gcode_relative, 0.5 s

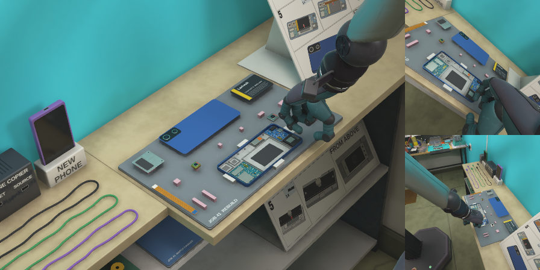R 530 -161 38, -17 -2 -98, 98 11 -17, 15, tips 17 26 107, 18 67 107, 6 43 74, -10 40 66, -21 39 59. Camera -85 541 834, 61 -46 -64, -64 -76 -6

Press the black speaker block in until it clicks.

G91 G1 X0.1 Y0.3 Z-10.0 A0.0 B0.0 C0.0 S38.9
M100 (thumb) -3.4 -16.3 8.8
M100 (index) -2.7 17.8 9.0
